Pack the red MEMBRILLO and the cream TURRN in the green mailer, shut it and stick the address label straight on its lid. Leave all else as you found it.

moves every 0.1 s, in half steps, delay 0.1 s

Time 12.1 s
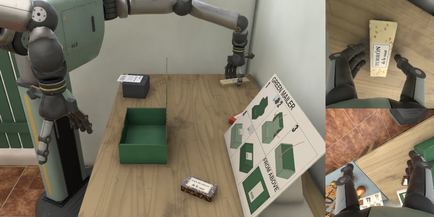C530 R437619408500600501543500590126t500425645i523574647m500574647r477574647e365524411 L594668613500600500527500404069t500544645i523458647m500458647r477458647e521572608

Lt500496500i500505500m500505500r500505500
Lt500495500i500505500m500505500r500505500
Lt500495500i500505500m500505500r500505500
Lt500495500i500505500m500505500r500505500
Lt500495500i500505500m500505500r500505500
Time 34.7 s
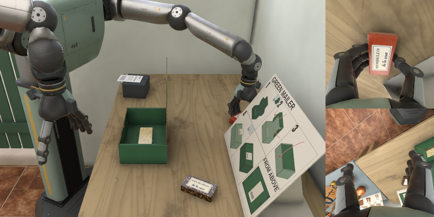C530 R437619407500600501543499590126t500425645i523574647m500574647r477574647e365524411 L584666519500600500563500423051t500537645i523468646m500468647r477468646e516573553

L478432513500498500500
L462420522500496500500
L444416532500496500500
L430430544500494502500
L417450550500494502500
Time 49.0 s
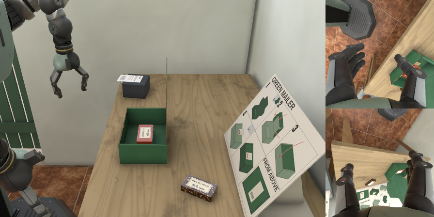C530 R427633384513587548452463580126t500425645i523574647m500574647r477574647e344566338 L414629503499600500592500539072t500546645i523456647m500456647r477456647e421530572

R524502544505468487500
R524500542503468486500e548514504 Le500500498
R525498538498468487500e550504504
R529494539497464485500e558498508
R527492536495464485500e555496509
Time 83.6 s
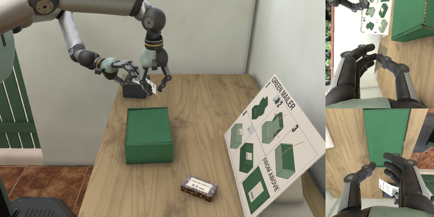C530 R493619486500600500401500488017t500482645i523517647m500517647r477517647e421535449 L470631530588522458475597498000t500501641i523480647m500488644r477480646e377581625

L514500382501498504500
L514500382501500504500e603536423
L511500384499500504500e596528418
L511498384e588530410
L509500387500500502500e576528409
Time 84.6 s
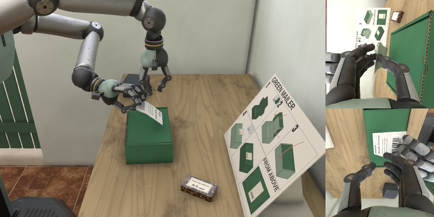C530 R493619486500600500401500488017t500482645i523517647m500517647r477517647e421535450 L477632477587527458469595497000t500501641i523480647m500488644r477480646e419598587

hold
hold
hold
R506506483501502494500 L500506502495498503500
R515514468500504488500e515510466 L503514505490498508500
R522524462501506486500e522526462 L503522505487498512500
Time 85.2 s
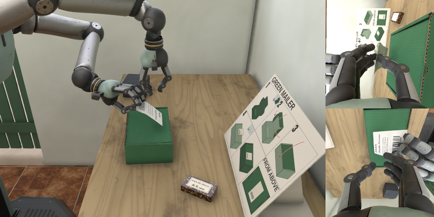C530 R494620485502600500401502489017t500482645i523517647m500517647r477517647e422535448 L477633478587527458469595496000t500501641i523480647m500488644r477480646e420599586

R525536466500506488500e521534466 L501526504487498516500
R519546479e520544484 L495528503491498516500
R512552492e516548501 L492526500497500516500
R504558499e513548505 L490526500500500512500
R500562500 L492524500500500510500
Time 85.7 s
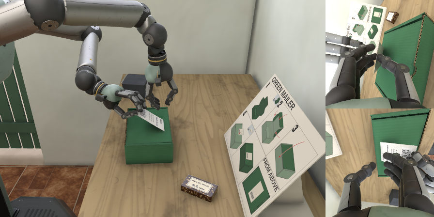C530 R500630479510600501401510492017t500482645i523517647m500517647r477517647e427543441 L477640479583534457457589487000t500501641i523480647m500488644r477480646e417600589

R496562497 L492518498500500508500
R496558497e511546498 L495508497
R495548497e510546500 L495504497
R495536497e506532499
R496522497
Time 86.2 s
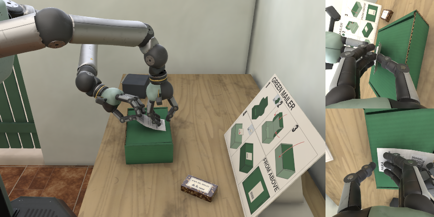C530 R500647479510600501401510492017t500482645i523517647m500517647r477517647e430554440 L476644479581539457452586486000t500501641i523480647m500488644r477480646e416601590

R496514499
hold
R498508500
hold
hold
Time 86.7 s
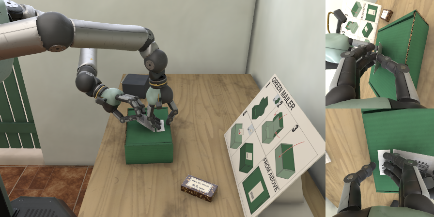C530 R500649479510600500401510492017t500482645i523517646m500517646r477516646e430556441 L476644479582539457452586486000t500501641i523480647m500488644r477480646e416602590

R498510500 Lt500499499m500505498
R498512500r500501500 Lt500501500m500499500
Ri500501501 Lt500501500i500499500r500499500
R498512500r500502501 Lt500501500m500498500
Rm500502501 Li500498500r500498500
L498496498t500501500i500498500r500498500
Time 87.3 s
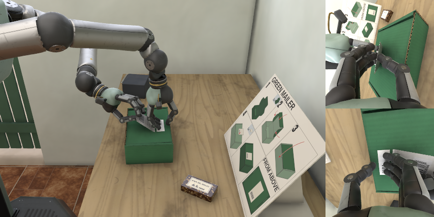C530 R500649479510600500401510492016t500482645i523516646m500516646r477516646e430556441 L476644479581539457452586486000t500503641i523479647m500487645r477479646e416602590

Ri500502501 L498494498t500505500i500495500m500495500r500495500
L498490498t500518502i500492500m500490501r500491500
Ri500502502 L498490498t500527502i500490500m500486502r500489500
Ri500503502m500503502r500503502 L499490496t500529502
L501494496t500525501i500497500m500494501r500492501
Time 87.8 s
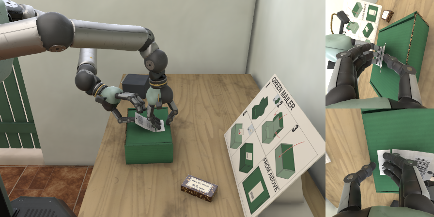C530 R500649479510600500401510492017t500482645i523516646m500516646r477517646e430556441 L476643479582539457452586486028t500521643i523470647m500475646r477471646e416601590

Lt500519500m500499501r500494501
Li500502500m500501500r500494501
Lt500506500i500503500m500501500
Ri500504501 Lt500501501i500503500r500494501
Lt500497501i500503500r500493501
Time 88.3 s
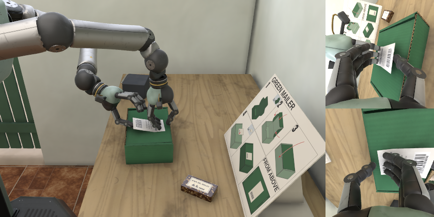C530 R500649479510600501401510492017t500482645i523516647m500517647r477518647e430556441 L476642479582539457452587487051t500541644i523470647m500473647r477468646e416601590

R502514500 L494496499t500494501e502492502
R512514500i500504501m500503501 L483494503t500493501
R520514500i500504501 L466492516500504502500t500492501r500497500
R520514500i500502501r500499500 L452488533500510502500t500492500r500503500
R508516502m500499500r500498500 L456482554500518500500r500506500e452464576
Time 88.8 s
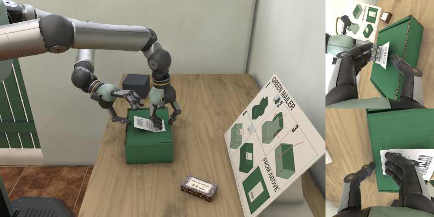C530 R503649479509600501401509492020t500482645i523521647m500520647r477520647e429558445 L471641481580539455451586487044t500534645i523473647m500473647r477462647e415600592

R490516500i500498501 L461476572500526498500r500506500e429440600
R476516499i500497501m500498500r500498500 L473472584501532496500r500505500e407430604
R464514497i500498501 L487468593499534494500r500504500e395428595
R456514497 L499466594498532491500r500504500
R452512496i500506502 L506464593498530489500
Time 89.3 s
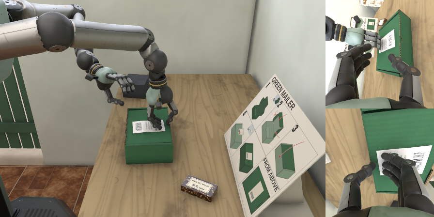C530 R499650479510599500401510492013t500482645i523512645m500513645r477512645e430556440 L463633502568535436453588499039t500530645i523473647m500473647r477469647e394585616

R452512496i500508503m500506503r500507502 L506470581498526491500r500503500
R454512495i500509503m500507503r500508502 L504478558499520494500
R454512495i500510503m500509503r500508502 L503488533
R452514494i500511503m500510503r500509502 L502494511500504500500
R453514492i500512504m500511503r500509503
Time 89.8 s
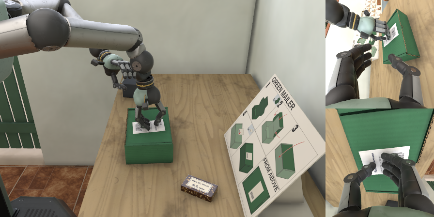C530 R488650478511599501401511492013t500482645i523512645m500513645r477514645e431552429 L464627518558531424459591505039t500530645i523473647m500473647r477472647e375577626

R453512492i500512503m500511503
R454514495i500512503r500508503
R460514496i500512503m500510503
R470514496
Ri500511504m500509503r500508503
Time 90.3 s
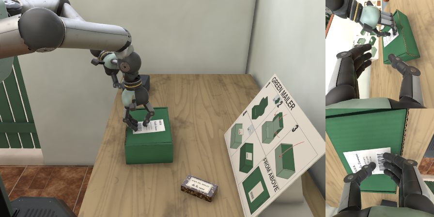C530 R479650478511599501401511492017t500482645i523517646m500517646r477516646e430550421 L464627518557531424458591505039t500530645i523473647m500473647r477472647e375577626

hold
Rm500509503
Rt500499500i500511503m500510503r500508502
R491502496t500495500i500515503m500513503r500512502
R491482496t500492500i500520502m500518502r500517502
R503448495500500502500t500489500i500522500m500520500r500518500
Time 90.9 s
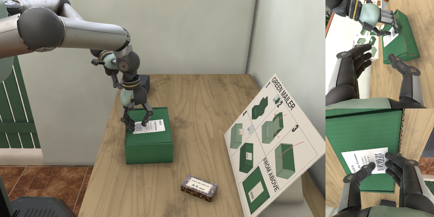C530 R477649477510600501401510492027t500480645i523525648m500524648r477524648e430549421 L464627518557531424458591505039t500530645i523473647m500473647r477472647e375577626

R516412493499500504500t500489500i500506498m500508498r500506498
R526394491500500508500i500497498m500499498r500499498 L496498499
R533394488500500512500t500496500i500493499m500495499r500496499e481446551
R533410488500500510500m500495500e481452562
R526428493500500508500m500497500r500498500
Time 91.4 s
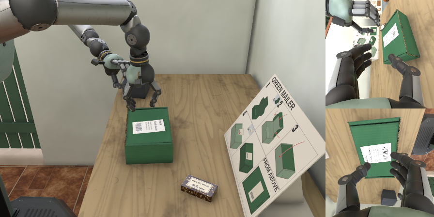C530 R484626475503600500400503492047t500468645i523532647m500533647r477532647e426538425 L464627518557531424458591505039t500530645i523473647m500473647r477472647e375577626

R513458495
hold
R497498495
hold
hold
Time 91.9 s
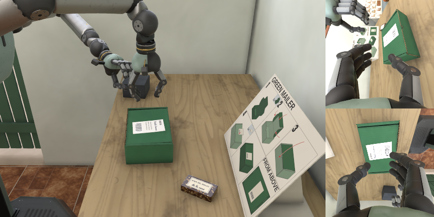C530 R487618474500600500400500492045t500468645i523531647m500531647r477531647e424534432 L464627518557531424458591505039t500530645i523473647m500473647r477472647e375577626

hold
hold
hold
hold
hold
hold
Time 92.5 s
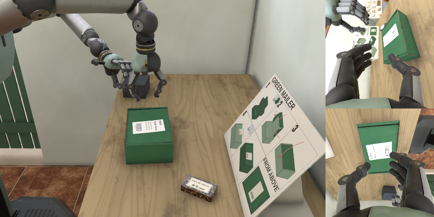C530 R487618474500600500400500492045t500468645i523531647m500531647r477531647e424534432 L464627518557531424458591505039t500530645i523473647m500473647r477472647e375577626

hold
hold
hold
hold
hold
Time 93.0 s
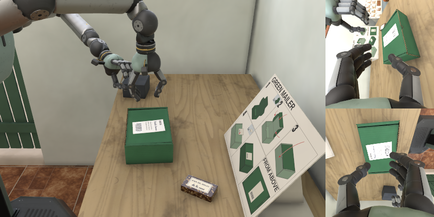C530 R487619474500600500400500492045t500468645i523531647m500531647r477531647e424534432 L464627518557531424458591505039t500530645i523473647m500473647r477472647e375577626

done
